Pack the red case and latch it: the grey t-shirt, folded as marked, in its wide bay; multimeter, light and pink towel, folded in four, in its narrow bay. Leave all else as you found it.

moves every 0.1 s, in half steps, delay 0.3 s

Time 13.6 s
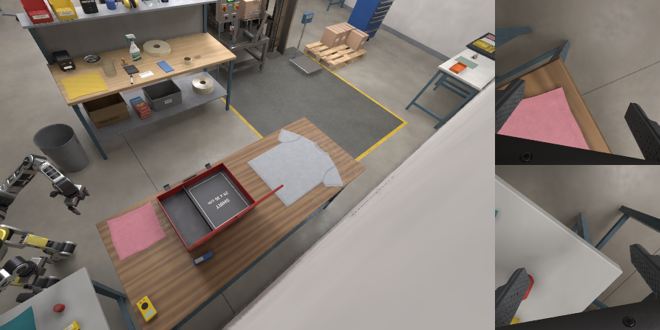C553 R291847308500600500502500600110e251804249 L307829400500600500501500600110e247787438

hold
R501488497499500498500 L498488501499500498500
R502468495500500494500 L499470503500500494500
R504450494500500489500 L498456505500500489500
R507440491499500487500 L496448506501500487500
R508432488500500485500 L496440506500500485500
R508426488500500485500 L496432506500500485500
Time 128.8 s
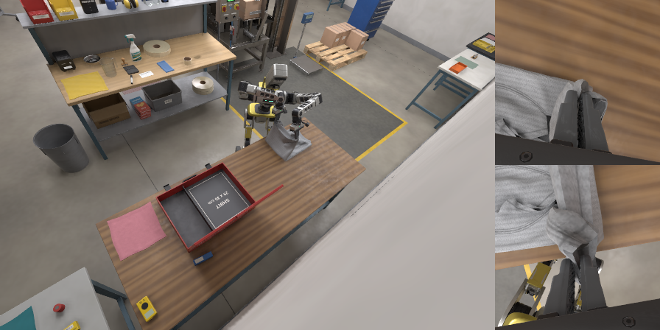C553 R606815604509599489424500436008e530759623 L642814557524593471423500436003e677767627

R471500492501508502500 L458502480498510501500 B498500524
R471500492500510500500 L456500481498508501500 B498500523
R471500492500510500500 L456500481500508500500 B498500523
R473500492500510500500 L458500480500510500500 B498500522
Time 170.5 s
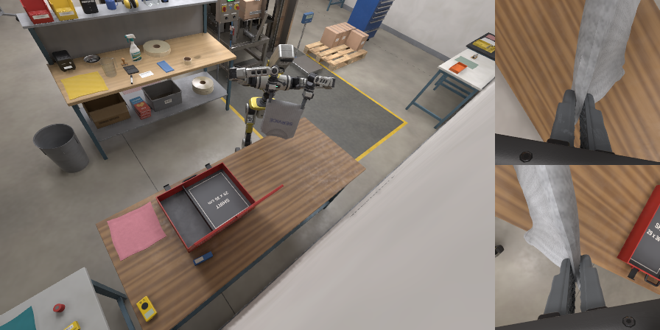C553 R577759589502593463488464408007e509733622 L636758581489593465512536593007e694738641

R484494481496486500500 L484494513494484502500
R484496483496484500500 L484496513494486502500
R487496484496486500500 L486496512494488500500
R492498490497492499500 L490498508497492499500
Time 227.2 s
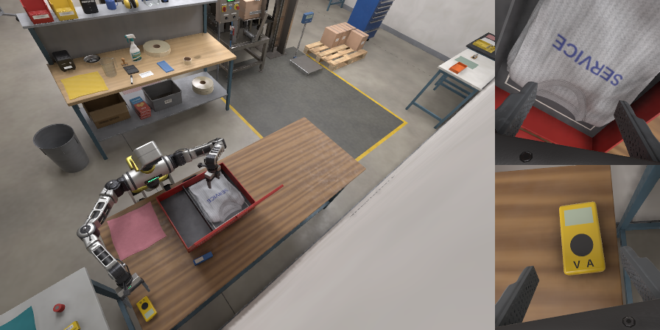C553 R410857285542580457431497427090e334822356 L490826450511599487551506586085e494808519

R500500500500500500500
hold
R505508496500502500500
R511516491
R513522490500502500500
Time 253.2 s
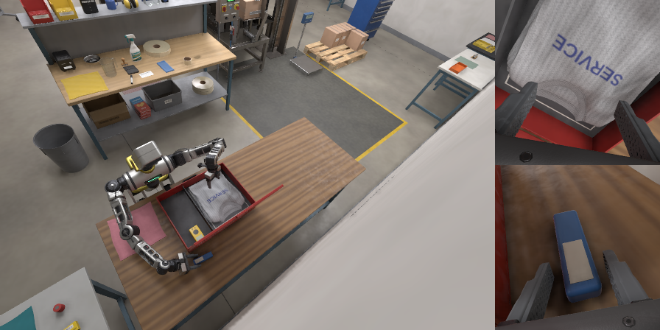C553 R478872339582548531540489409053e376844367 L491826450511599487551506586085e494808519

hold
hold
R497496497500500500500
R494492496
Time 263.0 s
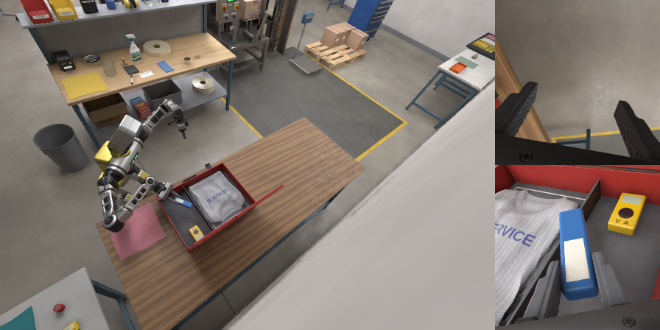C553 R438840419578557473467500405034e360821372 L427826553517599497482506598085e384808607

R511518485499524498500
R511518485499524498500e524498516
R510522483500526500500e525496518
R510524483500526500500e526494522
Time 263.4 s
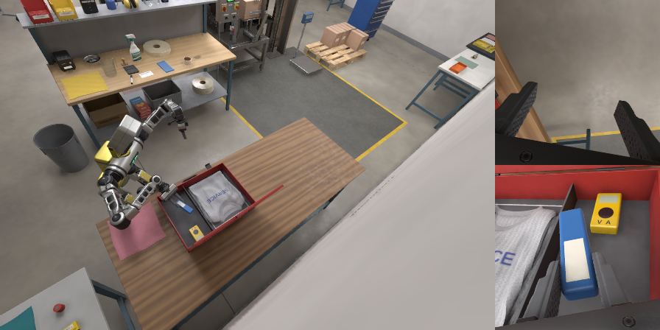C553 R441843416571556457448500414034e367822376 L427826553517599497482506598085e384808607

R509526485499526498500e523490521
R509526485499524498500e521488520
R507528486497520499500e518486519
R504530490497514499500e512484514
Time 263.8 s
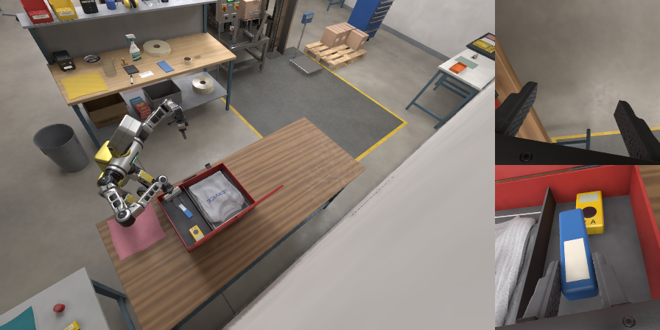C553 R444849412561556444432500426034e373821380 L427826553517599497482506598085e384808607

R504530494499510498500e508488510
R503532497e507502506
R502532499e505510502
R500534500
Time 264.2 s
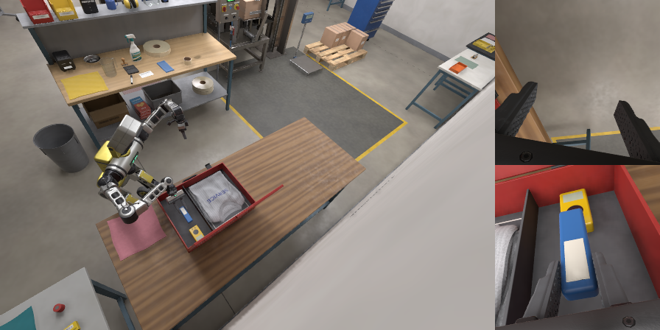C553 R445855409553554435423500437034e377818384 L427826553517599497482506598085e384808607

R500532500
R500520500
hold
hold
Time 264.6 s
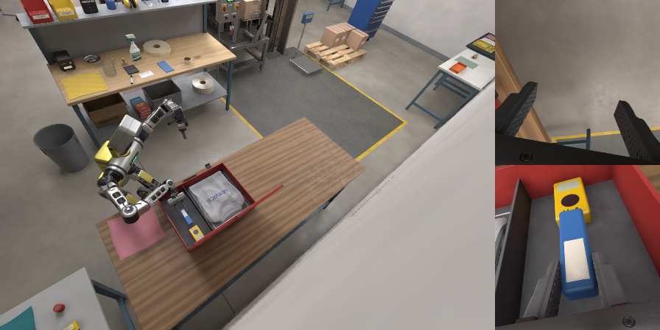C553 R445862409553554434422500438034e378820385 L427826553517599497482506598085e384808607

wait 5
R501500497
R504504494497500499500
R504508494
R505508496497500499500
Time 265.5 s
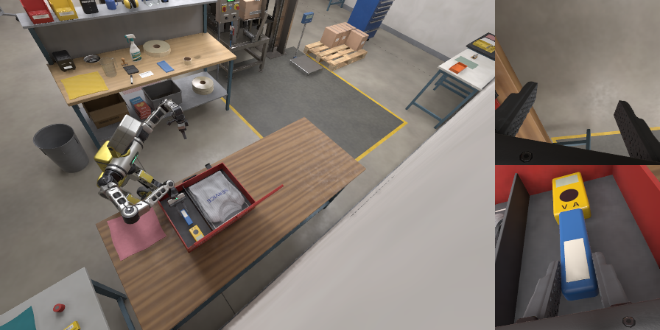C553 R445864409553554435422500437034e378821385 L427826553517599497482506598085e384808607

R504506494497500497500
R504508494
R504510494497500499500
R503510497
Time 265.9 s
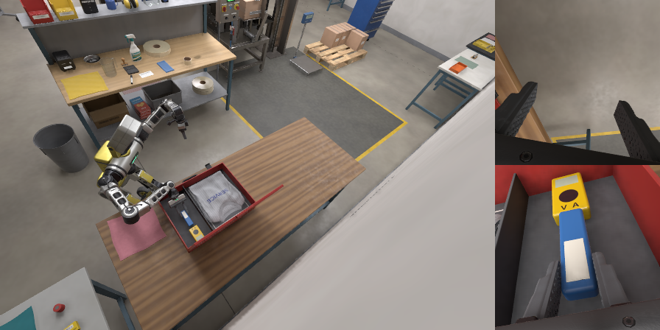C553 R446865408553553434422500438034e379822385 L427826553517599497482506598085e384808607

R502510499
R500510500
R500510500
R500510500
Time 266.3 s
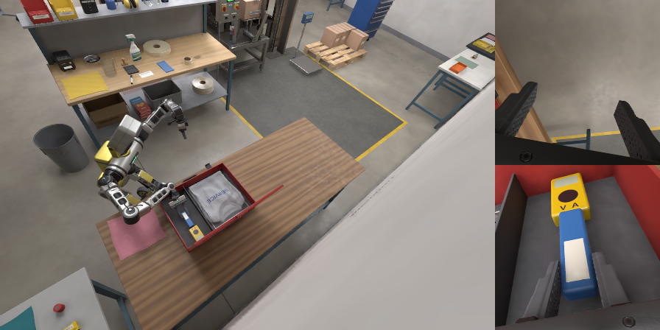C553 R447867407553551433422500438034e379823385 L427826553517599497482506598085e384808607

R500510500
R500508500
R498508501
R500510500
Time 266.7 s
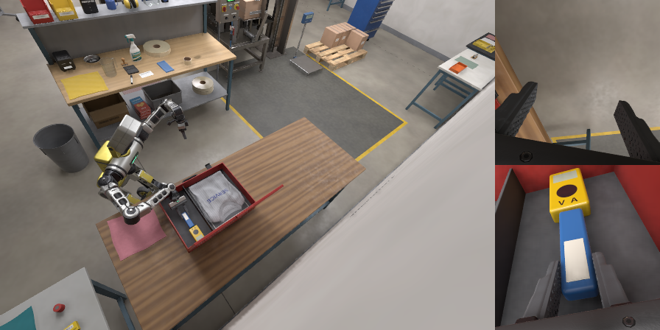C553 R447870406554551433422500437034e379824385 L427826553517599497482506598085e384808607

hold
hold
hold
R500500500500500500500
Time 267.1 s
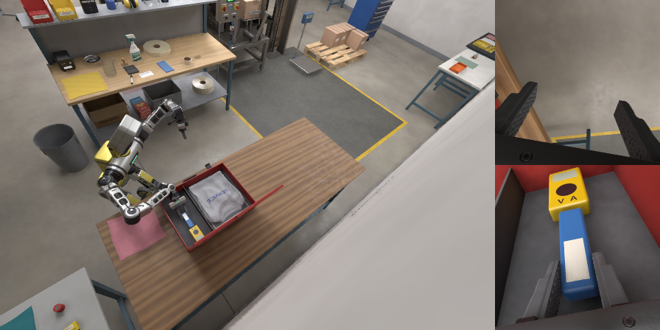C553 R447870406554550432422500438034e380825385 L427826553517599497482506598085e384808607

hold
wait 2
R500500500500500500510
hold
R500500500500500500509
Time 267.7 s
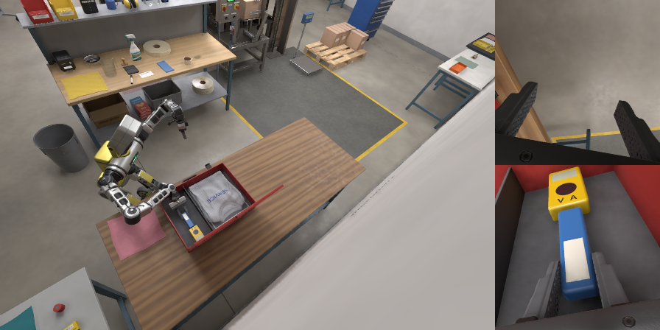C553 R447871406554550432422499438034e380825385 L427826553517599497482506598085e384808607

hold
R500490500503500501500
R501468502505500502500
R501444502506500504500
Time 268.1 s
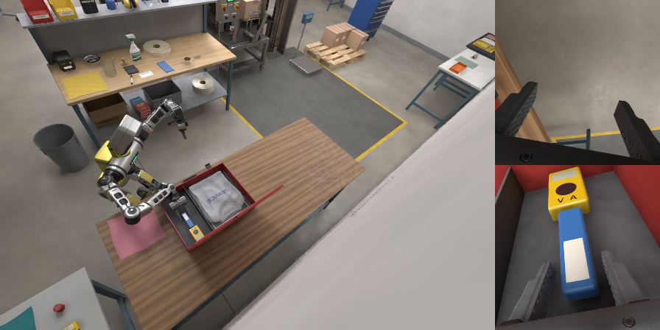C553 R447871406554550432422499438052e380825385 L427826553517599497482506598085e384808607

R500424500507500506500
R501422502509498507500
R500436504510494509500
R501454508510490515495
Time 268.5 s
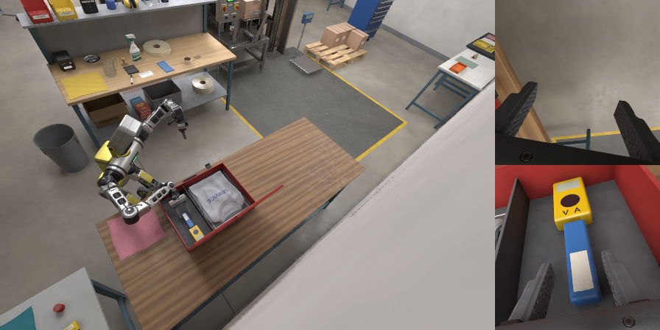C553 R447862407553553434422500438052e378822385 L427826553517599497482506598085e384808607

R503462512510484520500
R502468514509480522500
R499478513505478524500
R501488513503478523500e494482500
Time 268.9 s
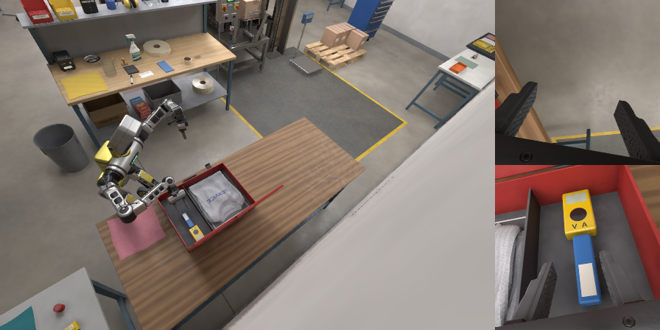C553 R448849408551563441426497433047e376815383 L427826553517599497482506598085e384808607

R501496513502478521500 L502500499
R499500513500478522497 L503502497500498500500
R500502511500478522500 L503502492500496500500
R500500511501478519500 L503502490500494500497
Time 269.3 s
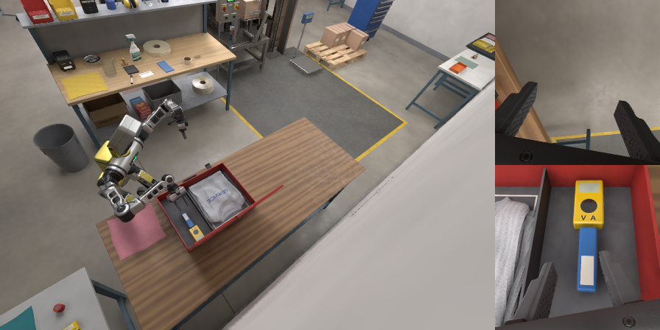C553 R448845411548574452439488421047e374811383 L427826553517599497482506598085e384808607

R498500512501478519500 L504504488498494501497
R498502512499476518500 L505504485498492501500
R500502511499474518500 L508506482498490501500
R500500511500474517500 L509506479497490499500
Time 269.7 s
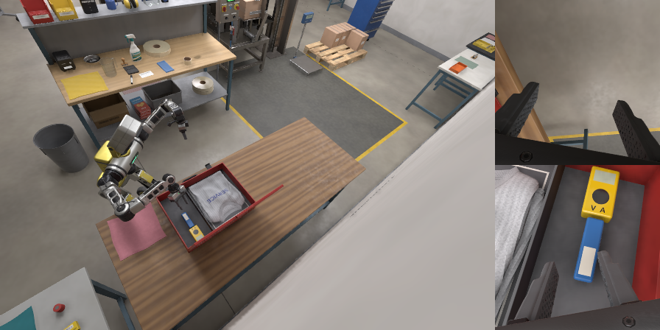C553 R447845414543581460456480412044e374810384 L428826551517599498478506597082e385807606

R500500511500474517500 L508506477497488499500
R498502512499474518500 L507506475498486501495
R498502512499472518500 L511508474498486501500
R500502511500472517497 L512508471498484501500
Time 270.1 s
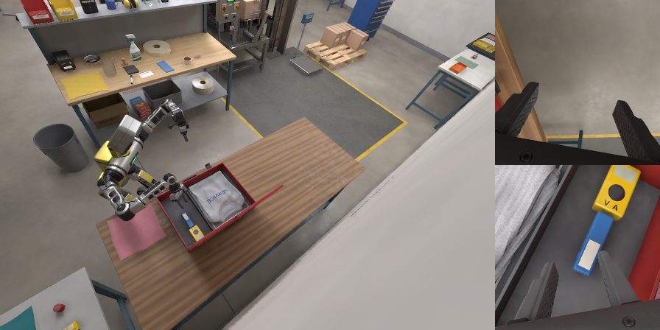C553 R447845416538587468477475406044e375810384 L430828547517598497471508595082e387806604

R499500509500472515500 L511508468496482500500
R497500510499470513500 L512510465496480500495
R498500512499468513500 L514512464498480501500
R500502511499468513500 L515510462498480501497
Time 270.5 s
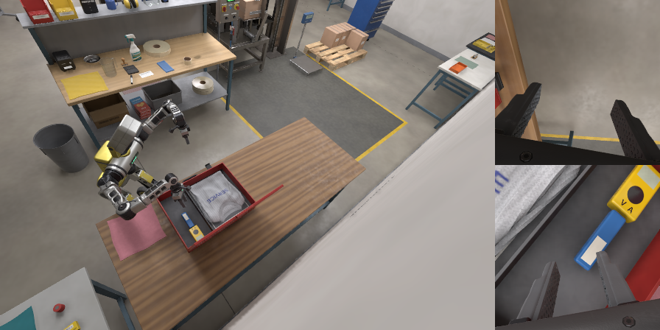C553 R447845419533591475501473404041e376810386 L432829541517599498460509591077e390804601

R499502509499468513500 L514512460496478500500e517484474
R497500510499468513500 L515512457496476500496
R498498512500468511500 L515512457496476500500
R499500509499466509500 L516514455496476500497
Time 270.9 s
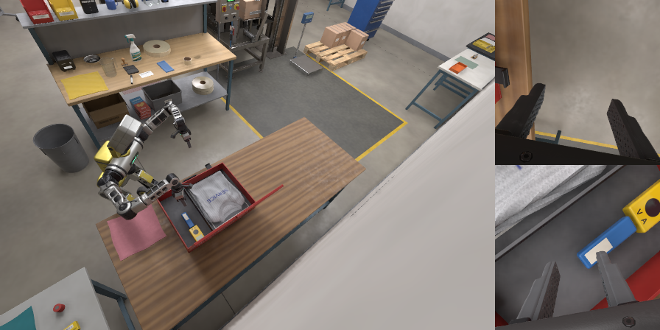C553 R447846421528594481527474408041e377810386 L435832533517599498446511583069e395802595

R499500509499466509500 L516512455496476500500
R499500509499468509500 L516512455496476500496
R499500509497468510500 L516514455496474500500
R499500509497466508500 L516514455496474500497
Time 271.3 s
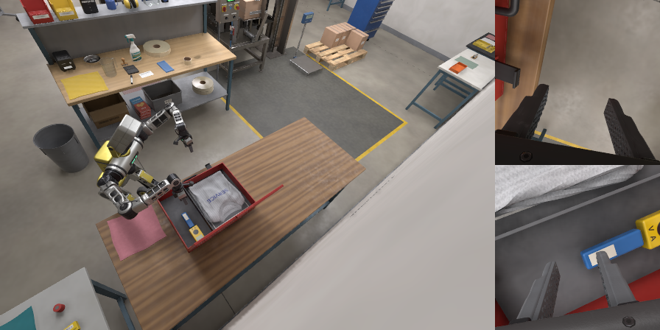C553 R446845423524596488552476418041e378810387 L438835523517599498431513571062e400799588

R499500509498466505500 L517512452496474500500
R497500508498466505500 L517512452494474500496
R499502507498466505500 L517514452496474500500e514492455
R499500509498468505500 L517514452496474500496e514490454
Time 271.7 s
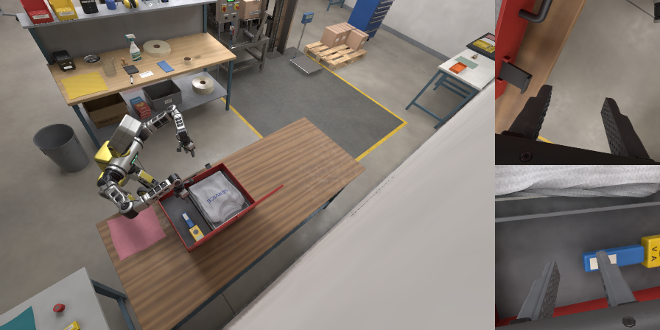C553 R446845425521597491570479432041e379811388 L442837514517598499420515558055e404798580

R499500507498468505500 L517512450496474500500
R499500507497466503500 L517514452496474500497
R499500507497466503500 L519514451496474500500
R499500507497466503500 L518514449494472500496
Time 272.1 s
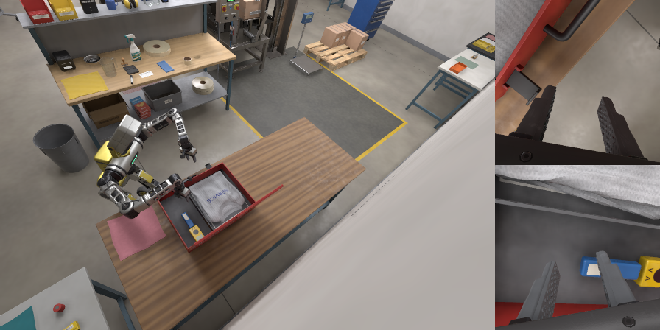C553 R446845427519598495588481456041e379811389 L446840502517599499409516538047e408796570

R500500506496466501500 L517514450494472500500
R500500504496472501500 L514512460496478500500
R499500503498486501500 L509506479
hold
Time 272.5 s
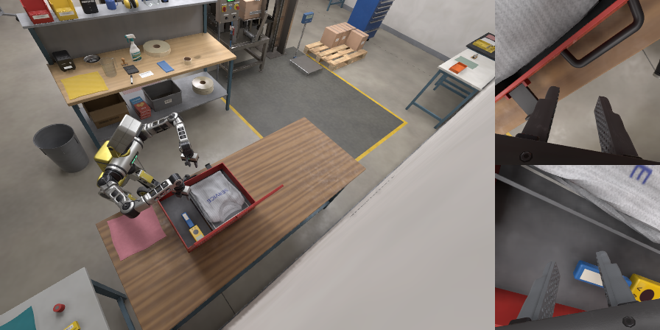C553 R445846428517598497597483481041e380812389 L450844491517599499403517517040e411796559

L500500500500500500500
hold
hold
hold
hold
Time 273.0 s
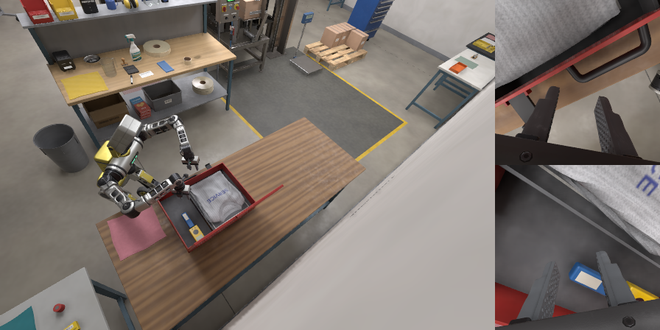C553 R445845429517599498598483491041e380812389 L452845487517599499402517509040e412797553

hold
R498502501
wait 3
B500500498
B500500491
B500500479
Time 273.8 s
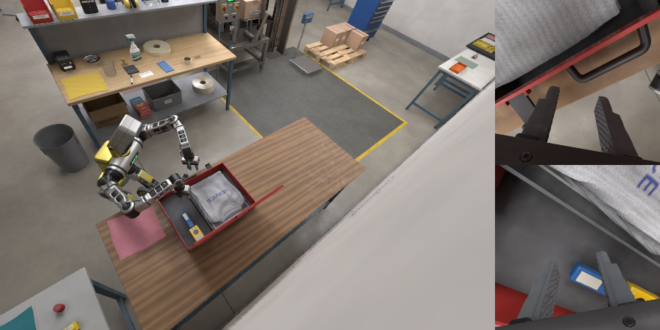C553 R445846429517599498598483490041e380812389 L452845487517599499402517510040e412797553

R499500498 B500500466
L499500498 B500500454
R499500498 B500500444
R499500498 L499500498 B500500437
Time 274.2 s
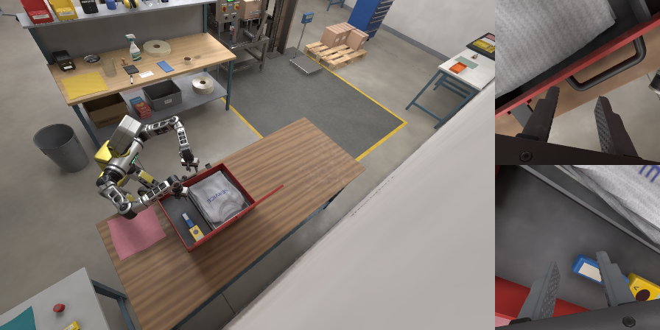C553 R442846424517599497598483486041e377812387 L451845481517599498402517514040e414797550

L499500498 B500500431
L499500498 B500500427
B500500426
B500500427
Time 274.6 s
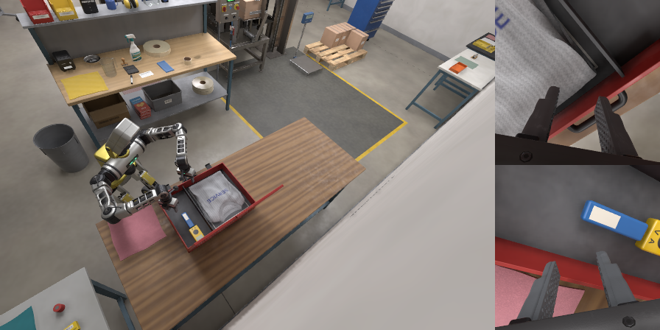C553 R428846403516599494593483469041e358812380 L447845459516599495406517531040e422797534

B500500429
B500500434
B500500441
B500500450
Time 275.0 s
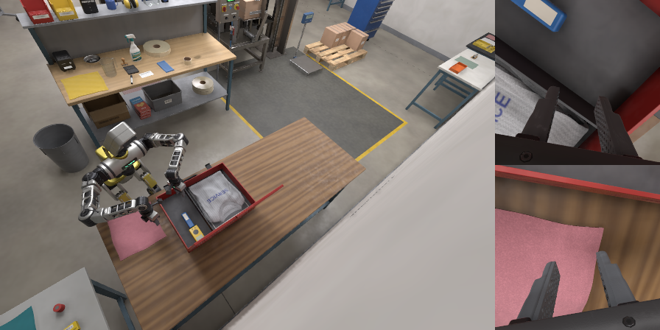C553 R404846382514599491584483449041e332812375 L435845432515599492416517551040e428797511

B500500461
L501500502 B500500473
R503500501 B500500485
L503500503 B502500491
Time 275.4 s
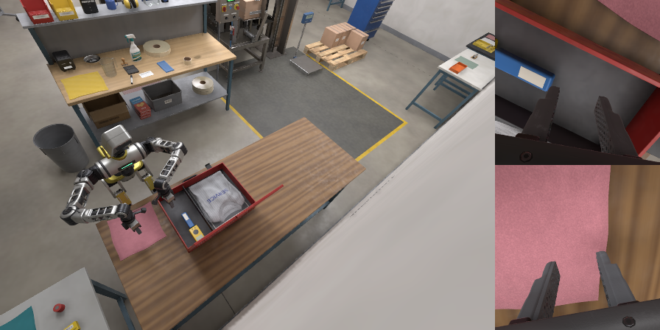C553 R386846371513599489575483436041e309812376 L424845415513599490425517564040e430797491

R503500501 B508500483
R499500498 L501500497 B517499466
B524499451
B526499447
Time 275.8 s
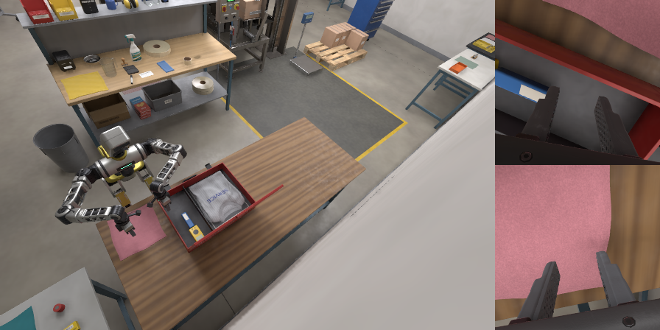C553 R378846367512598488571483431041e303812377 L420845409513599489429517569040e430797485

B523499454
B516499469
B506500487
R501498504 L501498504
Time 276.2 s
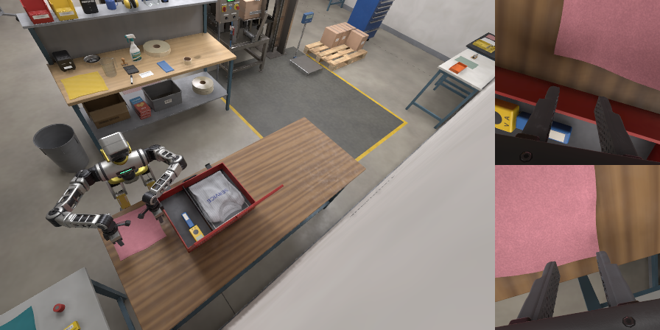C553 R366846352510599486560483422041e293812373 L413845387511599487440517578040e433797464

hold
L500500500
hold
hold
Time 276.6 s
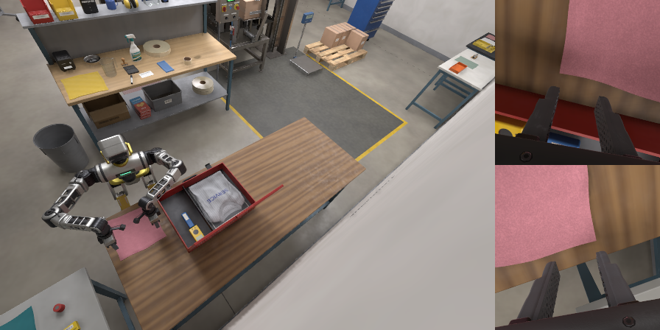C553 R362845349510599486557483420041e289812372 L410845382510599487443517580040e434797455

R500502500 L500504500500500500503
R501520493505500502500 L504520494506500504500
R504538488511502506503 L509538490509502507500
R506544487512502508500 L510546487510502509500
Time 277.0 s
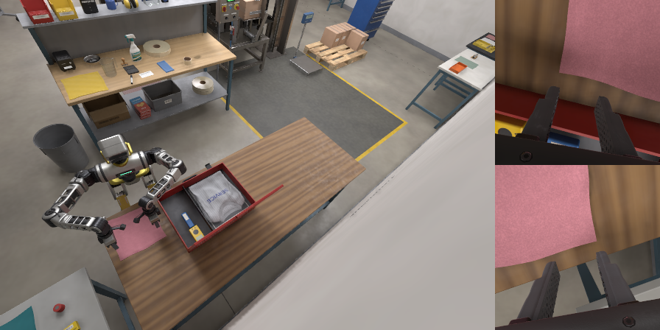C553 R362846349510599486557483420041e289812372 L410845382510599487443517580041e434797455

R504542490509500507500 L507544491509500507500
R503540490509500505500 L505542491509500505500
R503540490509500505500 L505542491507502506500
R503538492506500504500 L506540493506502504500
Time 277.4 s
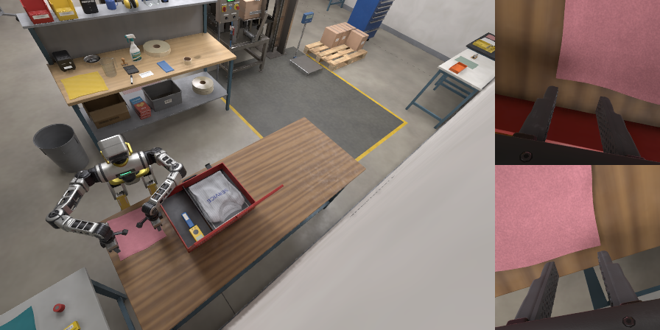C553 R363853347505600493557491418044e293815371 L412853380505600493443509582043e434802452

R502536495503500503500 L505538496503500503500
R500534496503500501500 L503536497503500501500
R501534497 L502536499503500501500
R501534497501500502500 L501534497501500502500
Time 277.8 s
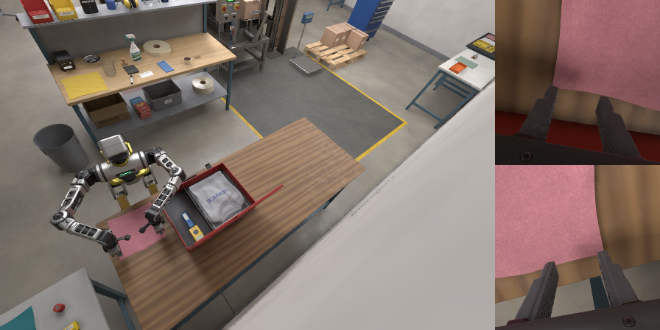C553 R364862345501600498557498418044e296819371 L413862379502600498443502582043e434807449

R499532498 L501532497501500502500
R499530498 L502530499
R499528498 L500526500
R500518500 L500516500
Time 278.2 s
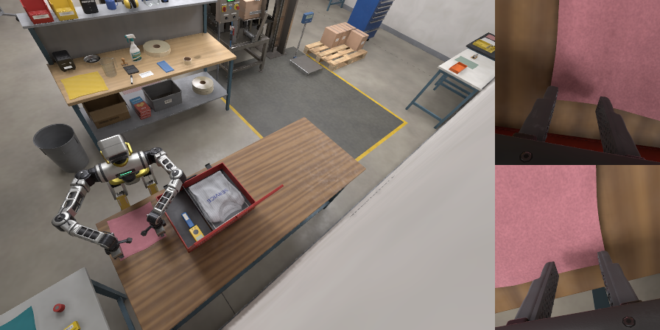C553 R364870344500600500557500418044e297822370 L414870378500600500443500582043e434812448

hold
hold
hold
R500498500502500499493 L500502500500500500494
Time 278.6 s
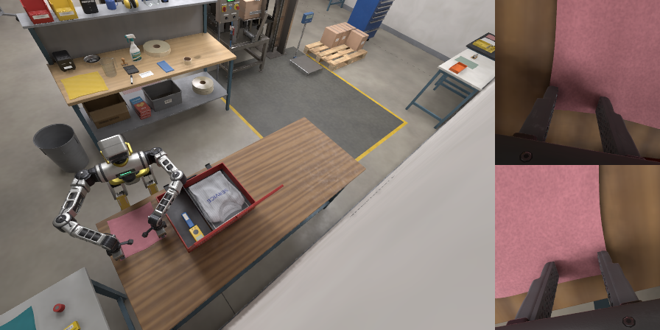C553 R364874344500600500557500418044e296825370 L414874378500600500443500582043e434814447

L500504500
L500508500
R500502500 L500508500
R500504500500500500493 L500508500500500500490
L500510500500500500490
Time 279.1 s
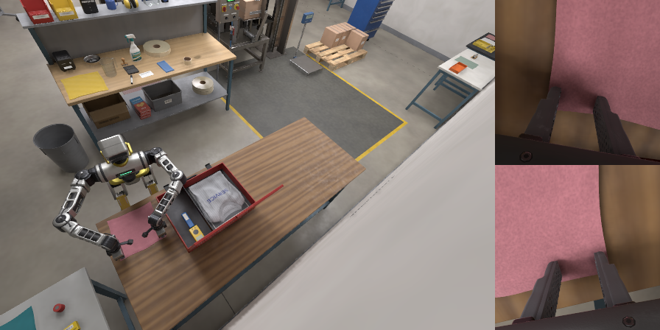C553 R364874344500600500557500418037e296825370 L414875378500600500443500582037e434815447

R500504500 L501510502500500500503
R502506499 L501508502
R502506499
R500506500
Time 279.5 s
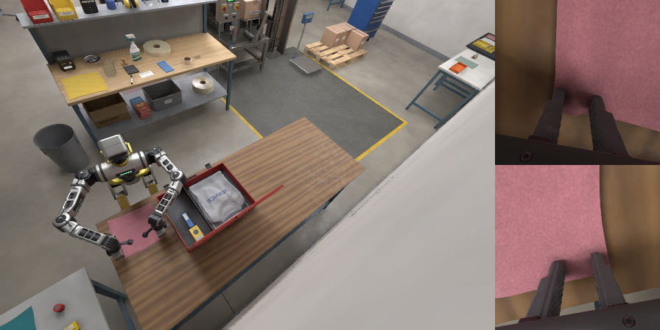C553 R364875344500600500557500418030e296825370 L414875378500600499443501582027e435815447

R500508500
hold
L500510500
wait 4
L500508500
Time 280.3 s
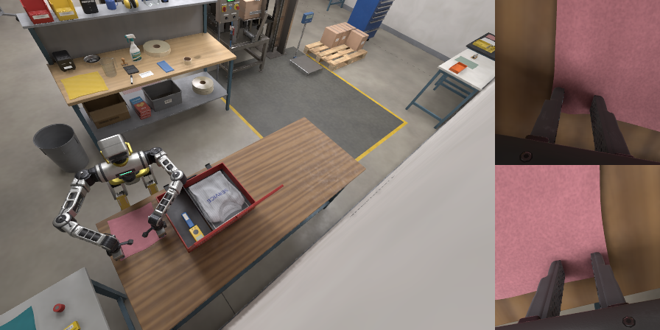C553 R364875344501600500557500418030e296825370 L414875378500600499443501582030e435815447

hold
hold
hold
hold
L500510500
hold
hold
hold
R500508500 L500508500
hold
hold
L500510500
hold
hold
hold
hold
L500508500
hold
hold
L500510500
hold
hold
hold
hold
hold
L500508500
hold
hold
L500510500
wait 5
L500508500
hold
R500508500501500502490 L500510500503500501490
R500508500501500502490 L500510500502500499490
L500508500502500499490
hold
L500510500
hold
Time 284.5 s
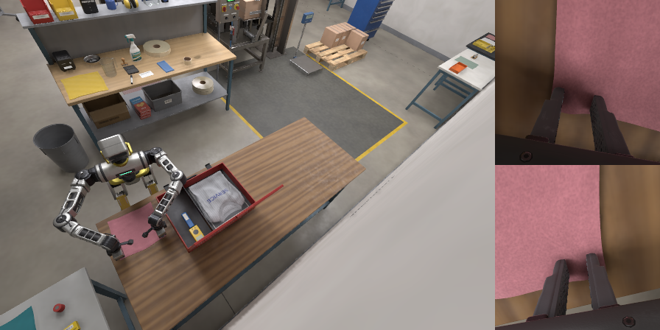C553 R364875344500600500557500418021e296825370 L414875378500600500443501582030e435815447

R500508500500500500491 L501508502500500500492
hold
hold
hold
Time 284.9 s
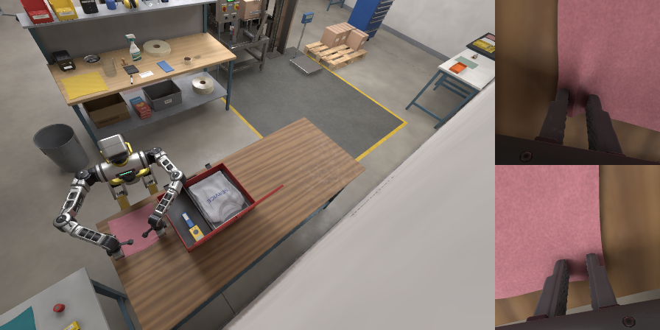C553 R364875344500600500557500418021e296825370 L414875378500600500443500582020e434815447

R500508500501500502494 L502510499503500501494
R500508500501500502494 L502510499503500501494
hold
hold
hold
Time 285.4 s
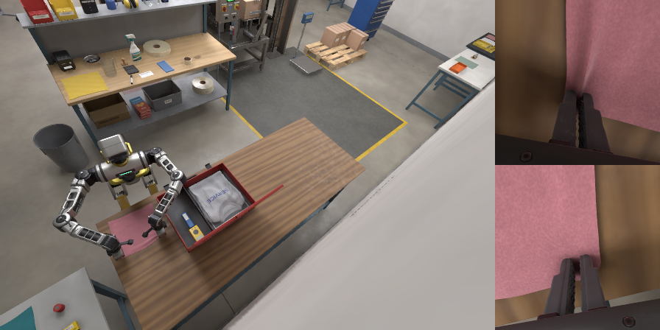C553 R364875344500600500557500418008e296825370 L414875378500600499443501582005e435815447

hold
R499510498
hold
R500508500
hold
hold
hold
R499510498
hold
hold
R500508500
hold
hold
hold
R499510498
hold
hold
R500508500
hold
hold
hold
R499510498
hold
hold
R500508500
hold
hold
hold
hold
R499510498
hold
hold
R500508500
hold
hold
R499510498
hold
hold
R500508500
hold
hold
R499510498
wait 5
R499498503500500500500 L500500504499500498500
R496488506497500499500 L497490508499500496500
R493482509497500497500 L493482509499500496500
R491478510497502497500 L493474509496500495500
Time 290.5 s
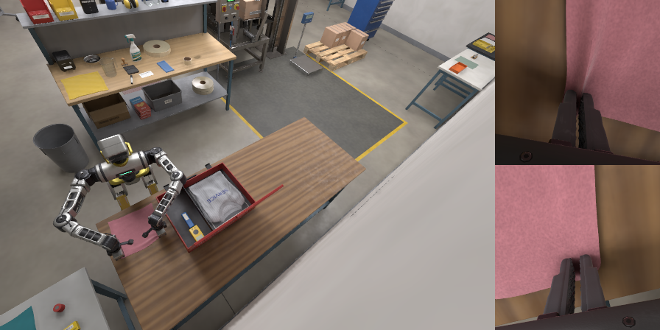C553 R364875344500600500557500418008e297825370 L414875378500600500443500582005e435815447

R491476510496502495495 L492474512494500496500
R491476515493500494500 L489476515494500496500
R487476516491500493500 L485476517493500492500
R484476519491500493500 L486476519490500491500
